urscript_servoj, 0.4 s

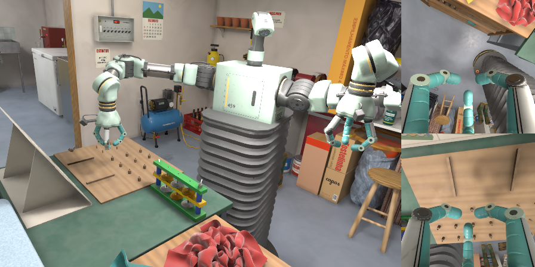R joints 97 59 -101 100 -118 101 -32, 486 -356 934, 0 0 -100, -76 -65 0, 26, tips 0 -21 132, 19 10 133, -18 11 133. L joints 148 78 -120 118 -121 140 -63, 323 420 1119, 0 0 -100, 64 -77 0, 31, tips 0 23 132, 20 -12 133, -20 -12 133. Torso joints 354. Base. Camera 1163 463 1410, -80 -49 -36, -54 84 8
servoj([1.6969, 1.0283, -1.7706, 1.7452, -2.0662, 1.7654, -0.5515]) # right
rq_move(208) # right
set_thumb([0.000, -0.021, 0.132]) # right
set_index([0.019, 0.010, 0.133]) # right
set_middle([-0.018, 0.011, 0.133]) # right
servoj([2.5884, 1.3643, -2.0918, 2.0666, -2.1111, 2.4409, -1.1024]) # left
rq_move(200) # left
set_thumb([0.000, 0.023, 0.132]) # left
set_index([0.020, -0.012, 0.133]) # left
set_middle([-0.020, -0.012, 0.133]) # left
set_torso([0.354])
set_base([0.000, 0.000, 0.0000])

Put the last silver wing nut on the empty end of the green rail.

servoj([1.6626, 1.1657, -1.8070, 1.5340, -2.0484, 1.7030, -0.8407]) # right
set_thumb([0.000, -0.021, 0.133]) # right
set_index([0.018, 0.011, 0.133]) # right
servoj([2.5874, 1.3633, -2.0919, 2.0661, -2.1110, 2.4402, -1.1021]) # left
set_base([0.000, 0.000, 0.0001])
